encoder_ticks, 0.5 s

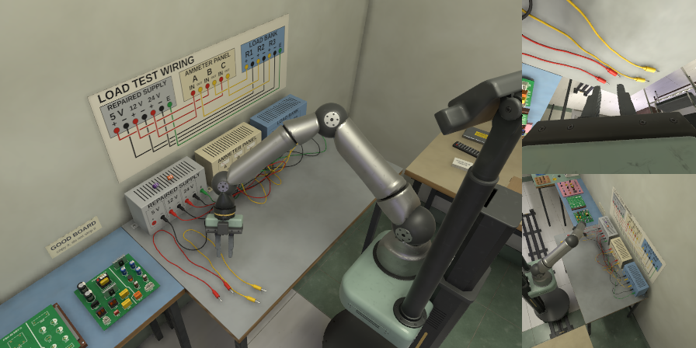R joints 3 50 51 94 -9 52 -88, 447 371 904, -32 38 -87, -76 -65 0, 26. Torso joints 489. Base. Camera -112 799 1868, 51 -54 -67, -73 -68 -1
2080,2618,2627,3117,1947,2635,1042,26,489,0,0,2048

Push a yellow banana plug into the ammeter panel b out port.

1957,2713,2683,3054,1799,2868,744,26,489,0,0,2048
